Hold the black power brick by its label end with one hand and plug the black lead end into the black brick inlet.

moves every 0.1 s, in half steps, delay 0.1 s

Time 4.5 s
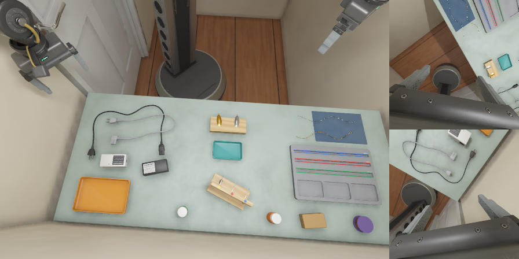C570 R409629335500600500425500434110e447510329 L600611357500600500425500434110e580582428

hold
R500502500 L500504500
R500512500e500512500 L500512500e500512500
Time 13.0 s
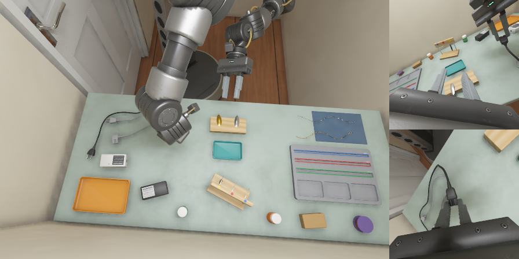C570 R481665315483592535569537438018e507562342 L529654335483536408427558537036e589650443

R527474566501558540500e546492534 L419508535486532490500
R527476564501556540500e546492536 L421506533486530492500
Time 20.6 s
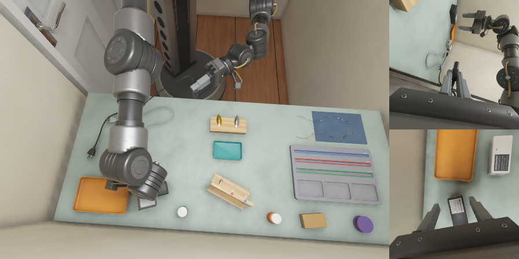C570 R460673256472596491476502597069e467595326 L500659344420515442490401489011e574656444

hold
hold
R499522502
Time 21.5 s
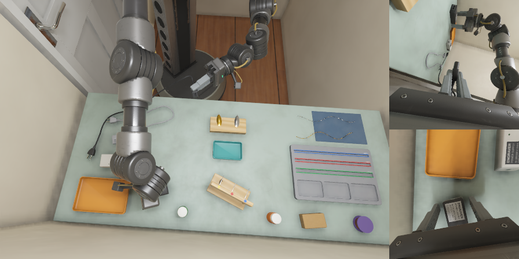C570 R460685257472596492476501597069e467602327 L500659344420515442490401489011e574656444

hold
R500500500
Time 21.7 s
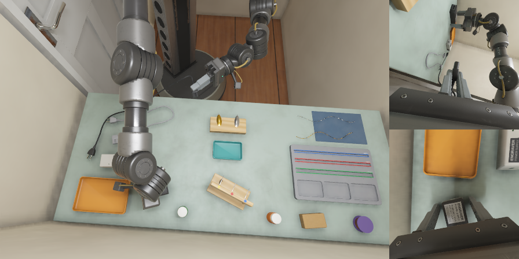C570 R460686257472596492476501597069e467604327 L500659344420515442490401489011e574656444

R500498500499500502460
R502500501499500502460
R502500501500500500460
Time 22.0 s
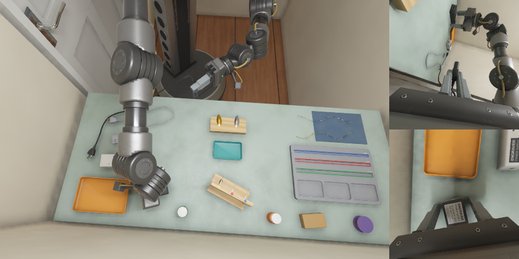C570 R460686257472596492476501597069e467604327 L500659344420515442490401489011e574656444

R500500500500500500460e507494498
R498498499500500500460e506494500
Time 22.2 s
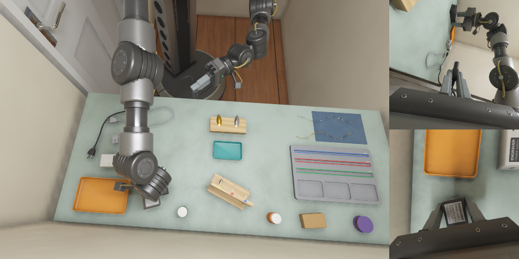C570 R460686257472596492476501597045e467604327 L500659344420515442490401489011e574656444

R500498500500500500490e504496499
R500498500500500500490
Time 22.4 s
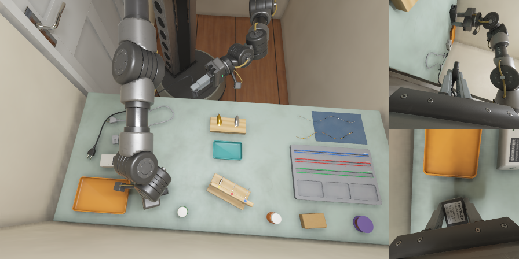C570 R460686257472596492476501597045e468603327 L500659344420515442490401489011e574656444

R501498502500500500490
hold
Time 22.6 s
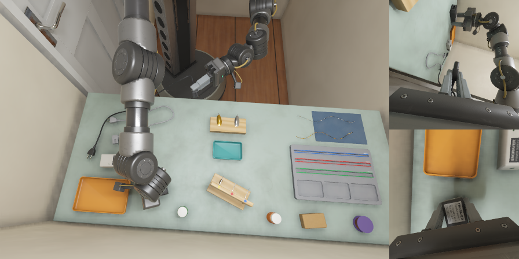C570 R460686257472596492476501597045e468603327 L500659344420515442490401489011e574656444

hold
R500498500
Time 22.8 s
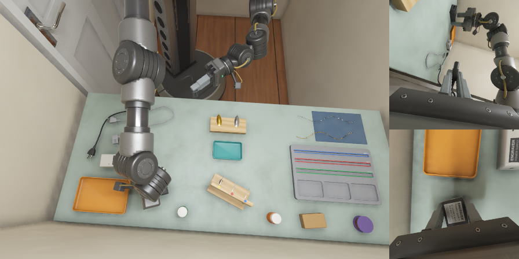C570 R460686257472596492476501597045e468603327 L500659344420515442490401489011e574656444

hold
hold
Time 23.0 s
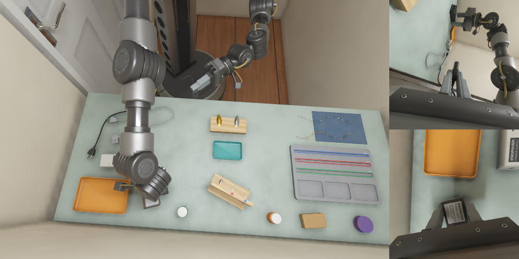C570 R460686257472596492476501597045e468603327 L500659344420515442490401489011e574656444

hold
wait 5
R501466502
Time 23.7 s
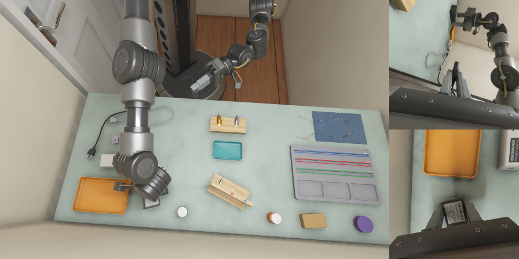C570 R460686257472596492476501597045e468603327 L500659344420515442490401489011e574656444

R505438506500498500500
R517430520503486497500e564432502
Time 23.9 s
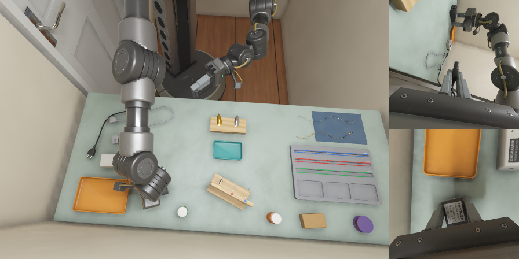C570 R460685257472596492476501597045e469601327 L500659344420515442490401489011e574656444

R531438536506474495500e602438515
R544450550508462494500e625454528
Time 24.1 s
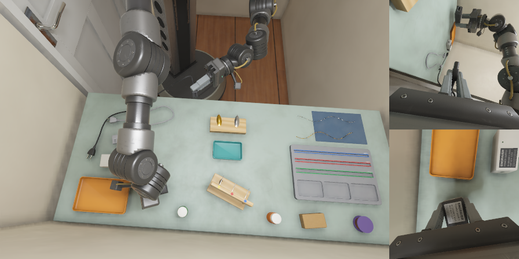C570 R461678258473596491472501596045e474595327 L500659344420515442490401489011e574656444

R555466560509452492500e626476541
R563480569509446490500e617490549
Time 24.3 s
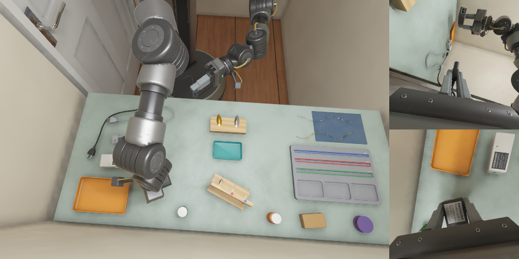C570 R465672262476597490460500592045e487590330 L500658344420514442490401489011e573656444

R565484571507444490500e602484549
R565486571505442491500e588478549 Le500498500
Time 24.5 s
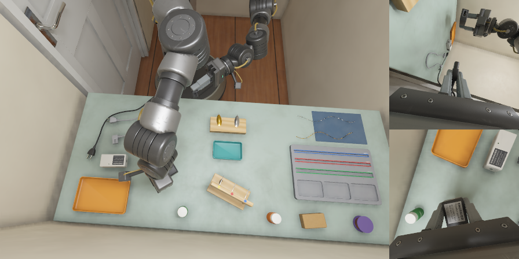C570 R473670271484598488439499579045e505588337 L500659344420514442490401489011e573656444

R565488571505442491500e578470548
R566490573502440492500e570472552
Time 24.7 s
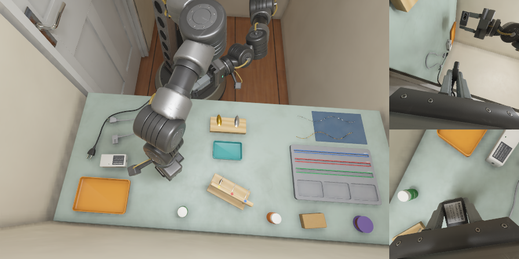C570 R478669276488598487428500569045e509586340 L500658344420514442490401489011e573656444

R565486571502440492500e561464549 Le500502500
R564486573500440492500e556470550
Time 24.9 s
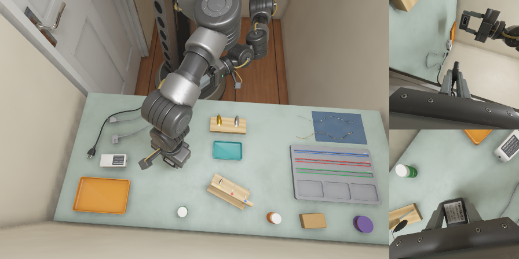C570 R485668283494599485415502552045e517583345 L500659344420514442490401489011e574657443

R565484571498442491500e549466548
R561490570496444493500e544468548 L498502499
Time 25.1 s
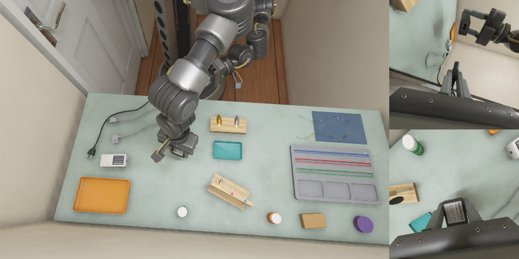C570 R492666290500599485406505533045e522580350 L500658344420514442490401489011e573656443

R559488567495446494500e537458546 L502500494
R550488563495454494500e531462543 L502500492e509488490
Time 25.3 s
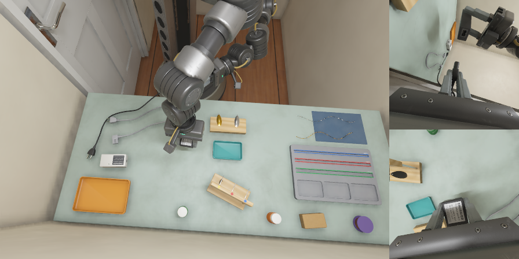C570 R499665299507598483401509508045e529575358 L500659344420514442490401489011e573656443

R539488559495462496500e528474539 L500500492e514486489
R524490553497474497500e520480531 L500500492e511488491
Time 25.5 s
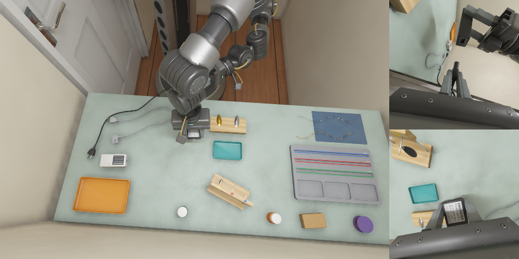C570 R503664304511598483401510496045e531573360 L500659343420514442490401489011e574655443

R510494543e509474519 L500500492
R498496527e500474508 L502498494501500502500
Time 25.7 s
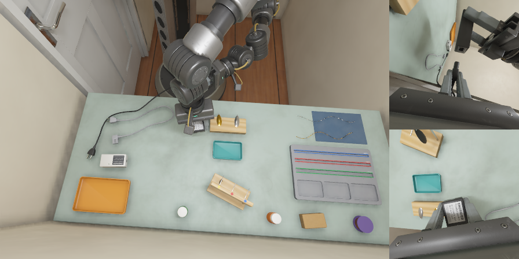C570 R506663311514597482402511485045e534569364 L500659342420514442490401489011e575653441

R497498516e499484504
hold
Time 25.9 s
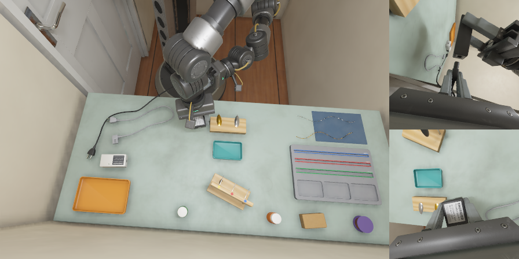C570 R506663313514597482402511484045e533568365 L501659341420514442491401489011e575653441

L500500500
hold
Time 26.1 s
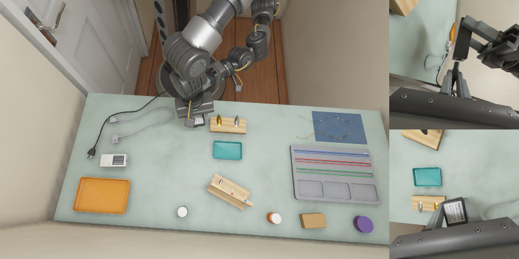C570 R506663314514597483402511485045e533567365 L500659341420514442491401488011e575653441

R499498502
hold
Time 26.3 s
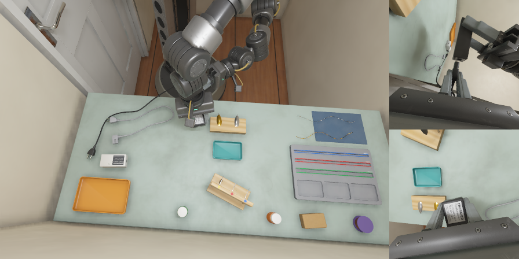C570 R506663314514597483402511485045e534567365 L501659341420514442491401488011e575653441

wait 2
L501496498
L502492494498500499500
L500492492
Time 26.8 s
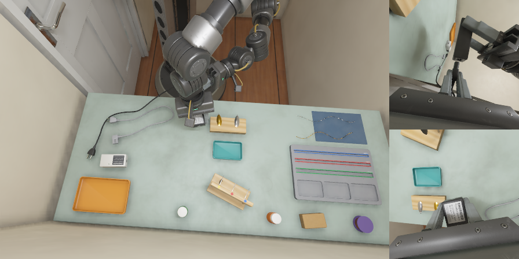C570 R506663314514597483402511485045e534567365 L501658341420514442491401488011e575653440

L500498492
L502500492
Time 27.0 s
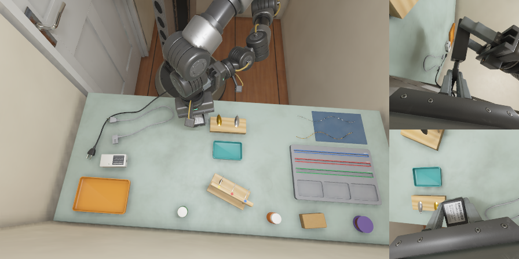C570 R506663314514597483402511485045e534567365 L501658340420514442491401489011e575652440

L503500490
L501500488
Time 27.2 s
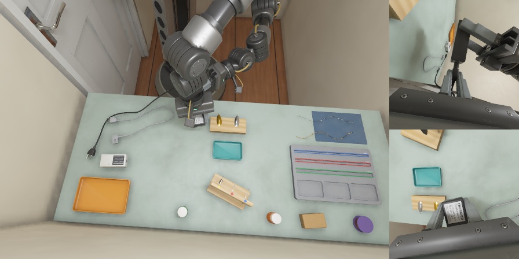C570 R506663314514597483402511485045e534567365 L501658339420514442491401489011e575652439

L503500484
R500500506 L504502480
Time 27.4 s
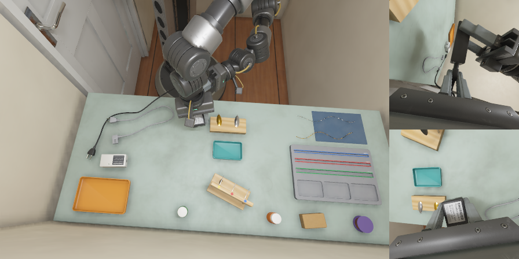C570 R506663313514597482402511485045e533567365 L501658338420514442491401489011e574650438

R499500512 L506502479e503480482
R499498516 L504502478e507480483
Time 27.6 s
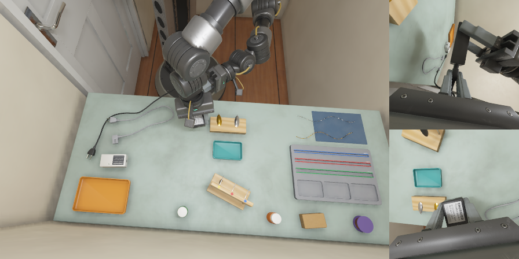C570 R506663313514597481402511485045e534567365 L501658337419513443491401489011e574649436

R500498523 L506500479e505480483
R498498527 L507500477
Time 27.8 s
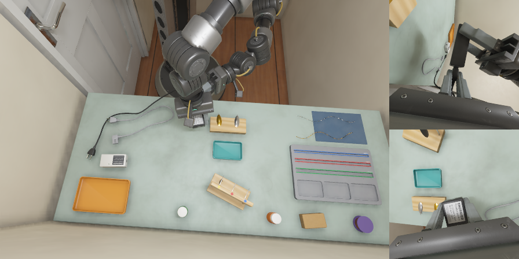C570 R506663313514597480402511484045e534567365 L501658336419513443492401489011e575647435

R498498527 L507500477
R498502527 L507502477
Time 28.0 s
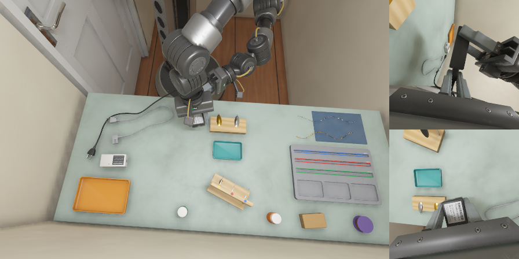C570 R506662314514597480402511485045e534567366 L501658335419513443492401489011e575647435

hold
hold
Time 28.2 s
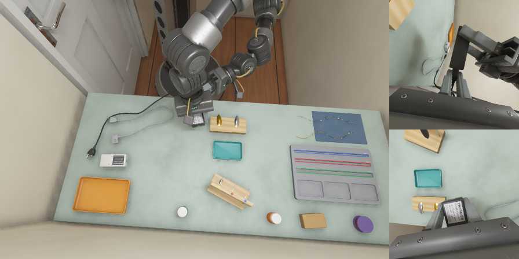C570 R506662314514597479402511485045e534567366 L501658335418513444491401490011e576646435

hold
R501502519 L506500485
R502502513 L504500493
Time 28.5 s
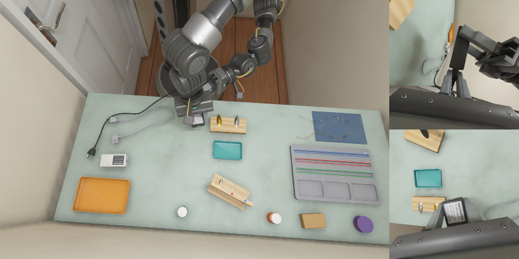C570 R506662314514597479402511485045e534567366 L501658335418513444491401490011e575646435

R502502507 L502498501
R501502502 L500498506
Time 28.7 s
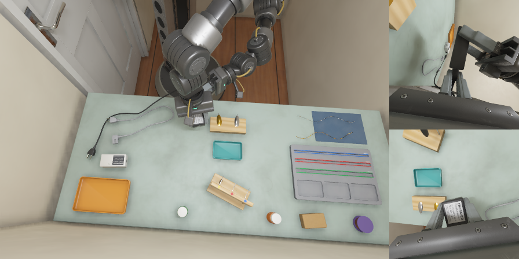C570 R506663314514597481402511485045e534567365 L501658336419513443491401489011e576648436

R500500500
hold
